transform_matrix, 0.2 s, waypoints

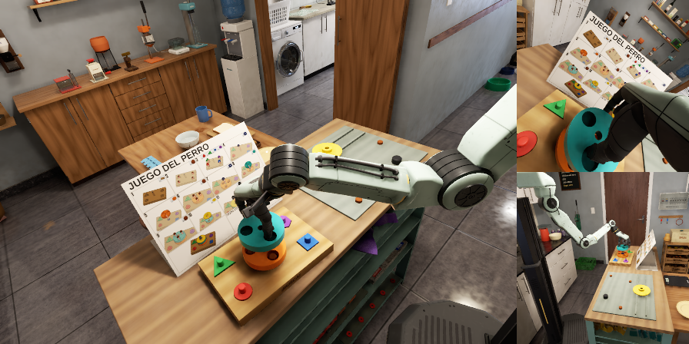R 683 235 1046, 1 0 -100, 90 -45 1, 49, tips 19 9 149, 19 102 150, 8 54 76, -14 51 67. Base. Camera 388 665 1590, 42 -69 -59, -89 -43 -13
matrix: 0.445 0.895 0.014 0.683 0.895 -0.445 0.004 0.235 0.010 0.011 -1.000 1.046; gripper: 0.049; thumb: 0.019 0.009 0.149; index: 0.019 0.102 0.150; middle: 0.008 0.054 0.076; ring: -0.014 0.051 0.067
base: 0.000 0.000 0.000

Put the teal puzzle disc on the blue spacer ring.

matrix: 0.433 0.901 0.011 0.685 0.901 -0.434 0.017 0.234 0.020 0.003 -1.000 1.041; gripper: 0.034; thumb: 0.020 0.030 0.147; index: 0.022 0.081 0.149; ring: -0.014 0.050 0.068
